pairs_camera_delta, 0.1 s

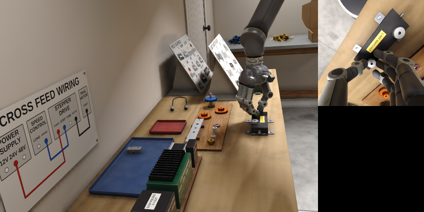R 376 8 1301, 11 94 32, -94 21 -27, 20, tips 0 -20 175, 30 15 177, 0 23 178, -30 15 177. Base. Camera 520, -11 -94 -32

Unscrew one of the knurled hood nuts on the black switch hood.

position x=-2 y=+1 z=+1 rotation rx=-3.0 ry=-25.5 rz=-8.6 grip=-15 thumb thumb_x=+0 thumb_y=+9 thumb_z=-3 index index_x=+0 index_y=+0 index_z=+0 middle middle_x=+0 middle_y=-8 middle_z=-2 ring ring_x=+0 ring_y=+1 ring_z=+0 | base forward=+0 left=+0 turn_left=+0.0
